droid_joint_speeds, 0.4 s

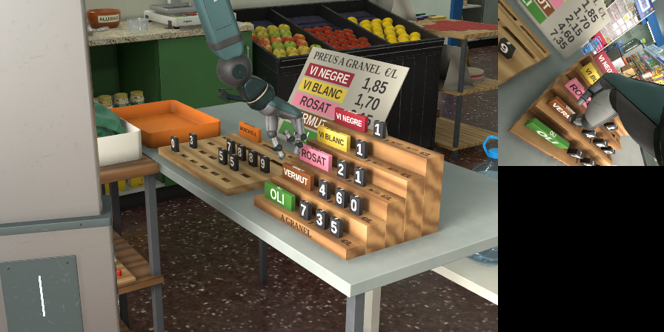R joints 83 45 117 -24 -14, 130 -535 917, -14 -11 -98, 31 -95 6, 13, tips 15 27 124, 15 66 125, 6 43 74. Torso joints 746. Base. Camera -1323 -152 1398, 93 -18 -33, -20 -98 -1

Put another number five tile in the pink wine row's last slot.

[-0.39, 0.07, 0.05, -0.07, 0.59, 0.87, 0.000, 0.000, 0.000, 0.000, 0.000, 0.000, 0.000, 0.000, 0.000, 0.000, 0.000, 0.000, 0.000]
